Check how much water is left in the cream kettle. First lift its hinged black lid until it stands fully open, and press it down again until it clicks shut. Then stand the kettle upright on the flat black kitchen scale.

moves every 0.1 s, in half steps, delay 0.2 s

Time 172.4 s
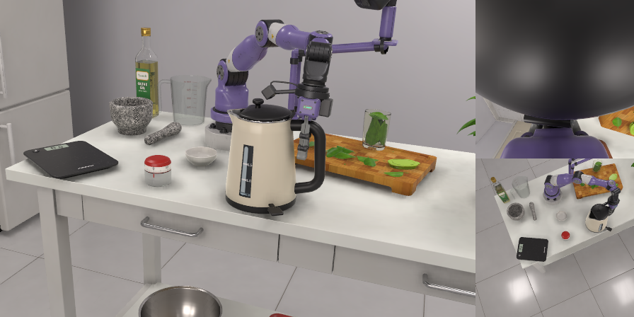C520 R531586512490599487528516595004

R479462511497496499500
R475450513497496499500
R469450518498496504500
R465456520498494504500
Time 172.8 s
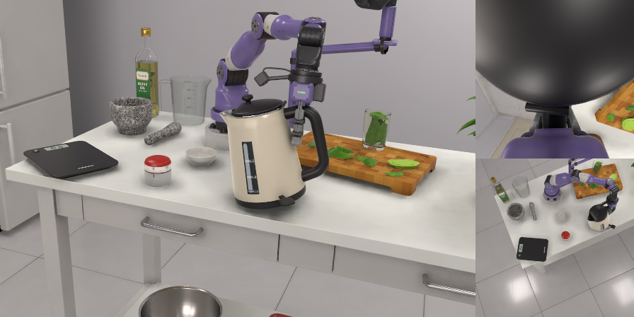C520 R528578513492598484526517595004

R460456518498494504500
R452460521497494507500
R444464524497496507500
R438464522497496507500
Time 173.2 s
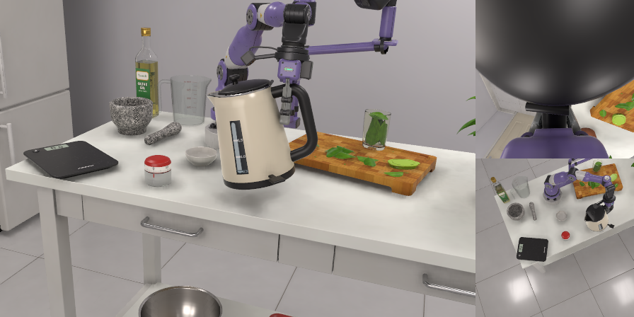C520 R521568515493598481522520596004

R436468522496498509500
R443476522
R456482521500500507500
R474490514
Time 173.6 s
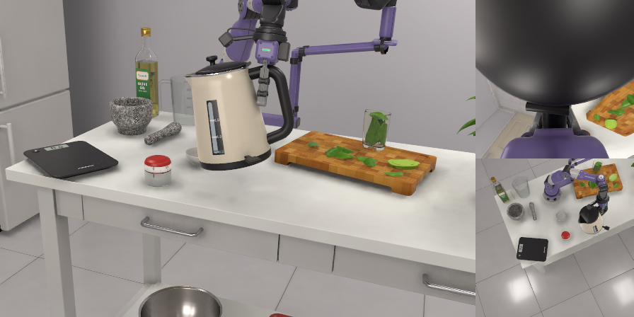C520 R508560519490597478518523596004

hold
R496502505
hold
R497504507500500507500
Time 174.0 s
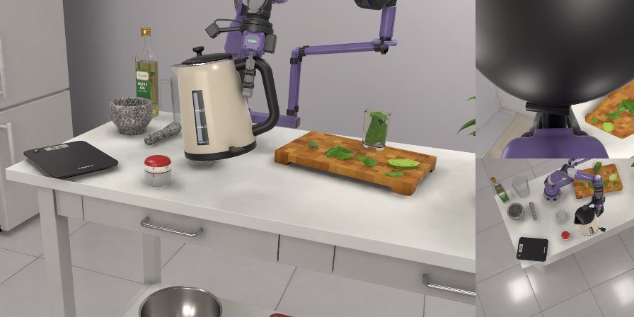C520 R502557521489597478518524595004

hold
R498502508502500506500
hold
R497502507502500506500
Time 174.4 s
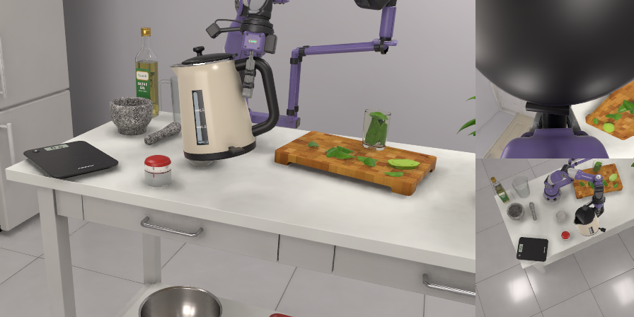C520 R502557520488597477518524595004

hold
hold
R478508509505502508500
R452514514507506512500
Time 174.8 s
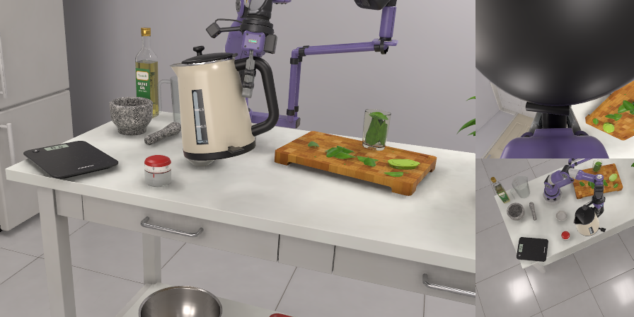C520 R502557521488597477518524595004

R431516518509510514500
R414516521509514514500
R399514528509518514500
R392514535507520512500
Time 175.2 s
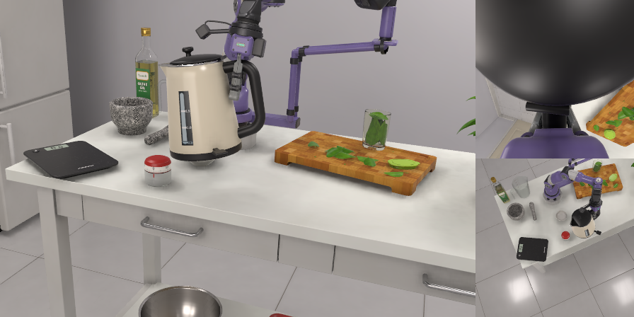C520 R493559522483597482520521596004

R390512539507522512500
R389510542507522512500
R389508542506522510500
R390506543504520510500
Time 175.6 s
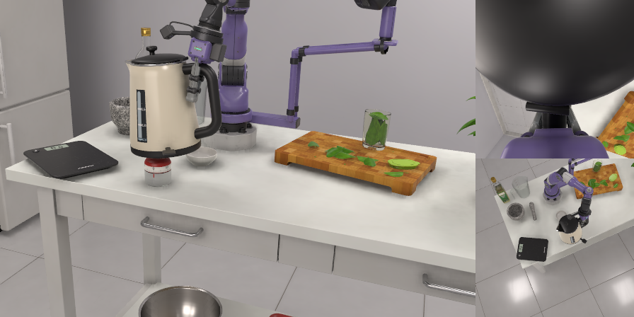C520 R470562528477597490533518593004

R392506547504518510500
R395504547504518510500
R395502547502516511500
R397500546502512511500
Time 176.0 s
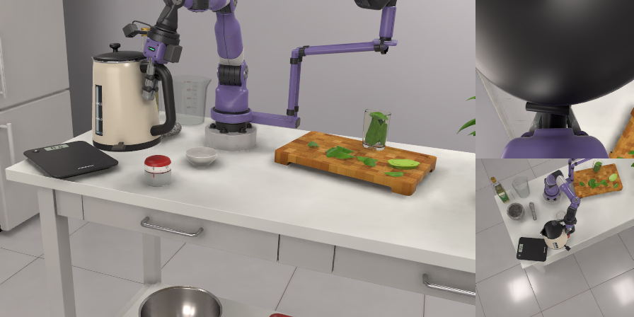C520 R446563536473596495546517587004

R400502547503510512500
R409508543501512513500
R430524532504512510500
R452538521506512506500
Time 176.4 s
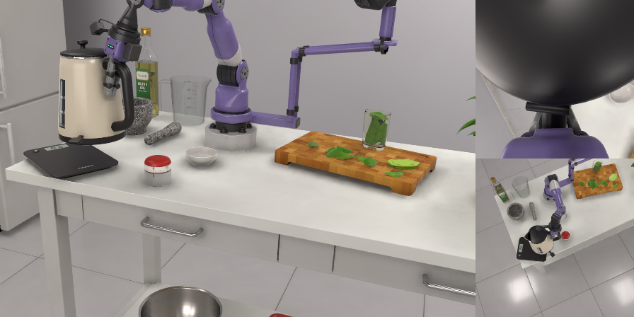C520 R423564546470595497553519582004

R475538509507510503500
R489528502505508504500
R497514499
hold
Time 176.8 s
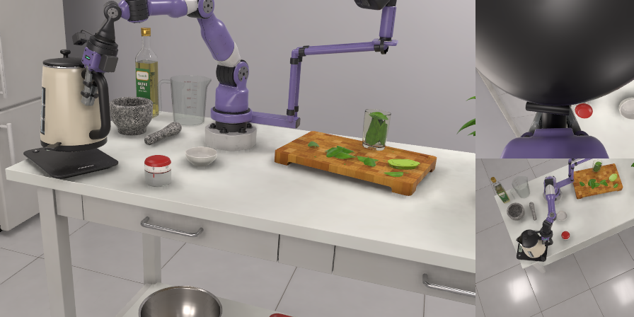C520 R411572550469595500560519578004

hold
R501492502505500504500
R501494502507500503500
hold
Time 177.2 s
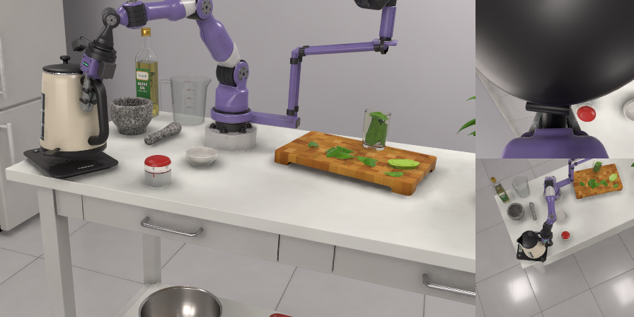C520 R411575550469595501561520576004

hold
R502494503504500507500
hold
R500500504505500504500
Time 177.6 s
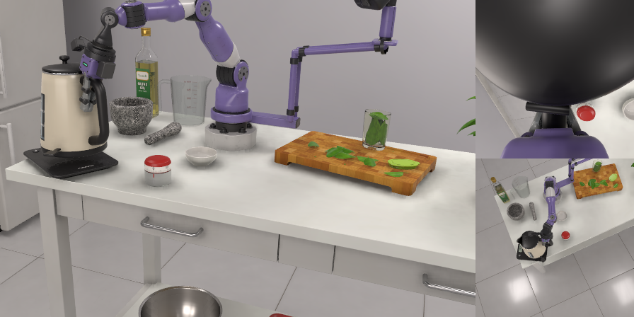C520 R411575550470595501562518577004

R498510504507500503500
R499518506
R502520503
R502518503
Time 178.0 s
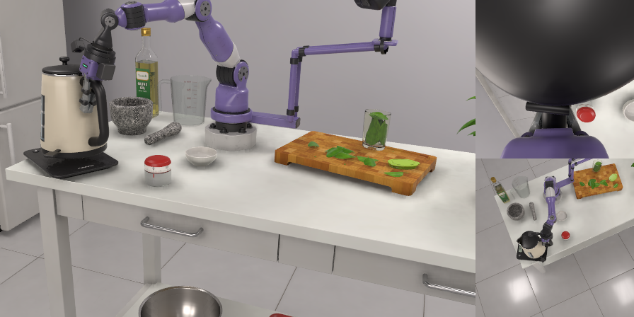C520 R410576550470595502562518577004

R500514504
R500508504
R502504503
R503502501
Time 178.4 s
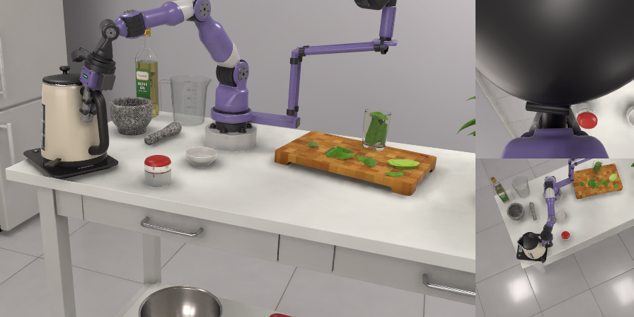C520 R410582550470595502562518577004

hold
hold
R501508502498500497540
R501508502498500497540
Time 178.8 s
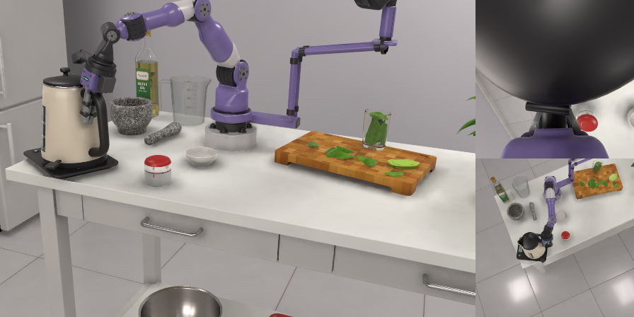C520 R410582551469595503561517577004

R499508503502502499540
R499508503503500501540
R499508503503500501539
hold
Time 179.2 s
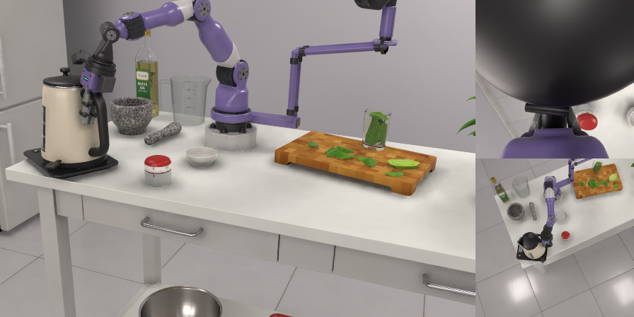C520 R410583550470595502562517577015

hold
hold
R503500501500502500500
R507486500497504499500
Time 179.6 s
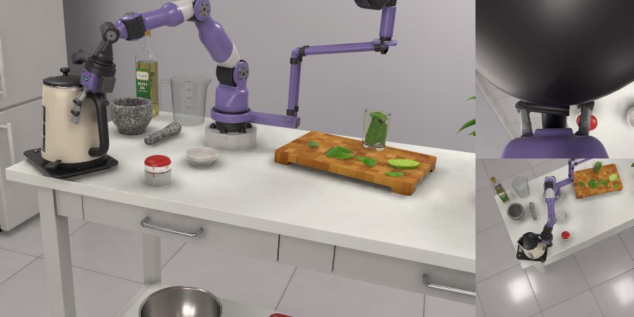C520 R410583551470595503562517577054

R512466497496504500500
R518448495494504499500
R523436495493502500500
R527428495491500501500
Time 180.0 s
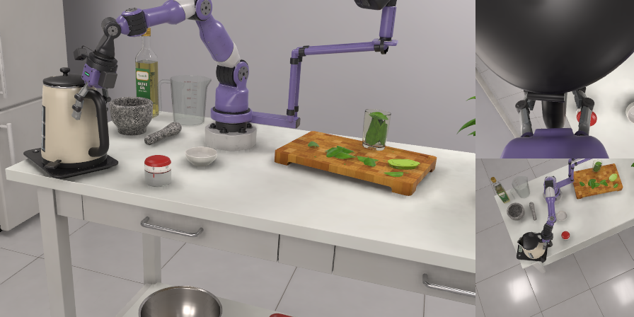C520 R412579550470595502563518575054

R529422493488498500516
R529418493485496502500
R525426494485496502528
R520444494488498500500
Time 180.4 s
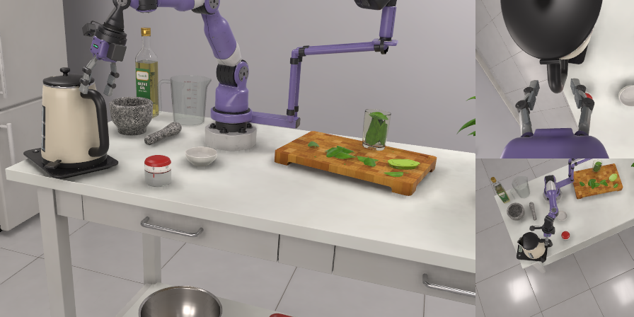C520 R418563549470595495563524574054

R512466497493500500500
R504486500
hold
hold
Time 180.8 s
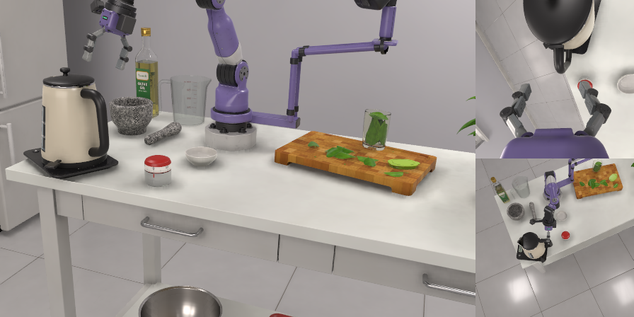C520 R422550548469594486562532572081

hold
hold
hold
hold
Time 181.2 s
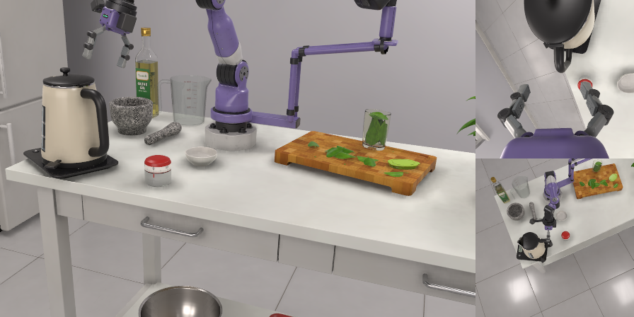C520 R422550548469594486562532572082

hold
hold
hold
hold
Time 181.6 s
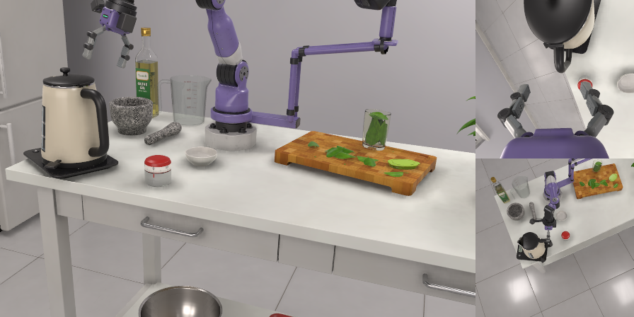C520 R422550548469594486562532572082

done
